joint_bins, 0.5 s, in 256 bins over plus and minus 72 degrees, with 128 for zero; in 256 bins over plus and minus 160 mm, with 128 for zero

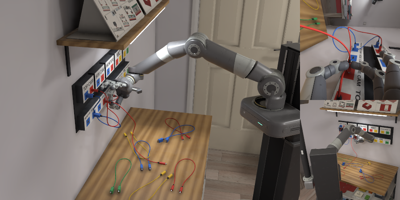R joints 38 62 -11 66 -57 -104 85, 756 -299 1101, 72 67 -21, 14 15 98, 2, tips 0 -15 158, 30 94 176, 0 11 161, -30 81 178. Torso joints 826. Base. Camera 1164 1232 1852, -34 -84 -42, -93 37 1

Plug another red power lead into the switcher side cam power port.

129 129 128 126 128 127 129 0 128 128 128 128 128 128 128 128 128 128 128 128 128 128 128 128
